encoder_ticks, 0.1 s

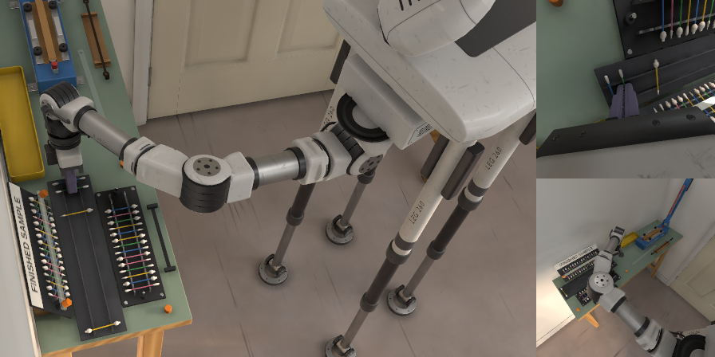R joints 6 99 102 74 89 98 122, 726 -345 822, 12 32 -94, 32 89 34, 1. Torso joints 548. Camera 1195 551 2441, -44 -34 -83, -77 62 15
2118,3176,3205,2886,3055,3164,3434,1,548

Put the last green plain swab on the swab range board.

2118,3176,3205,2887,3055,3164,3434,0,548
